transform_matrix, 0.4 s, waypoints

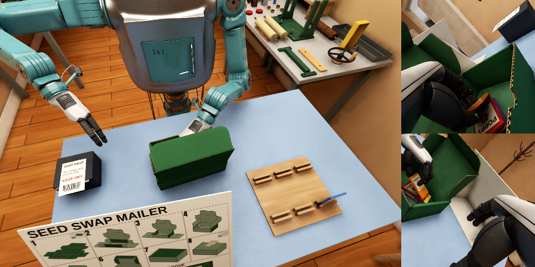R 452 -260 182, 17 12 -98, 80 56 21, 91, tips 15 -6 124, 21 99 125, 4 100 126. L 506 5 66, 26 -27 -93, -64 67 -38, 12, tips 15 -31 124, 21 -59 125, 4 -59 126. Base. Camera 844 7 667, -56 9 -82, 16 99 0
right matrix: -0.570 0.804 0.170 0.452 0.822 0.557 0.120 -0.260 0.002 0.208 -0.978 0.182; gripper: 0.091; thumb: 0.015 -0.006 0.124; index: 0.021 0.099 0.125; middle: 0.004 0.100 0.126
left matrix: -0.717 -0.645 0.265 0.506 -0.697 0.665 -0.267 0.005 -0.004 -0.376 -0.927 0.066; gripper: 0.012; thumb: 0.015 -0.031 0.124; index: 0.021 -0.059 0.125; middle: 0.004 -0.059 0.126
base: 0.000 0.000 0.000

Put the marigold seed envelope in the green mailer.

right matrix: -0.570 0.804 0.170 0.453 0.821 0.557 0.120 -0.260 0.002 0.208 -0.978 0.182; index: 0.021 0.100 0.125; middle: 0.005 0.099 0.125
left matrix: -0.717 -0.682 0.145 0.496 -0.697 0.702 -0.145 0.016 -0.002 -0.205 -0.979 0.049; gripper: 0.044; thumb: 0.016 -0.017 0.124; index: 0.021 -0.074 0.125; middle: 0.005 -0.076 0.124
